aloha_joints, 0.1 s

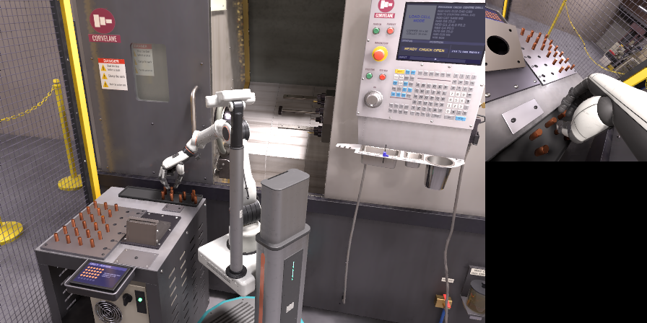R joints 11 8 110 31 67 -116, 579 63 943, 5 9 -99, 49 87 10, 17, tips 21 47 176, 34 86 178, 9 86 178, -14 57 94, -30 56 84. Torso joints 411. Base. Camera -1005 972 1863, 68 -61 -40, -66 -75 1
[0.184, 0.132, 1.925, 0.544, 1.178, -2.023, 0.13, 0.021, 0.047, 0.176, 0.034, 0.086, 0.178, 0.009, 0.086, 0.178, -0.014, 0.057, 0.094, -0.030, 0.056, 0.084, 0.411, 0.000, 0.000, 0.000]

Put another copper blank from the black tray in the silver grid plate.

[0.178, 0.132, 1.922, 0.532, 1.175, -2.008, 0.13, 0.021, 0.047, 0.176, 0.034, 0.086, 0.178, 0.009, 0.087, 0.178, -0.014, 0.057, 0.094, -0.030, 0.056, 0.085, 0.411, 0.000, 0.000, 0.000]
